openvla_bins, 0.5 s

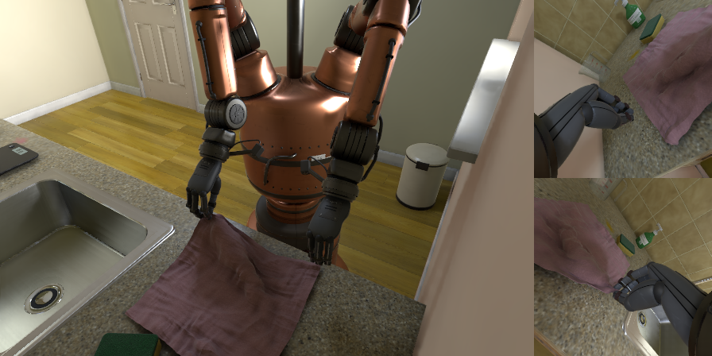R -125 74 733, -1 86 51, -45 46 -77, 0, tips 13 37 102, 18 48 105, 3 48 104, -10 45 102. L 92 143 625, -1 87 50, 46 -44 77, 0, tips 12 -36 104, 18 -44 106, 3 -43 105, -10 -42 102. Camera 569, -3 -81 -58

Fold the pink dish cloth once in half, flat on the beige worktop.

128 128 128 128 128 128 0 128 128 128 128 128 128 128 128 128 128 128 128 129 129 149 133 125 123 104 128 149 129 128 112 128 128 114 128 128 110 128
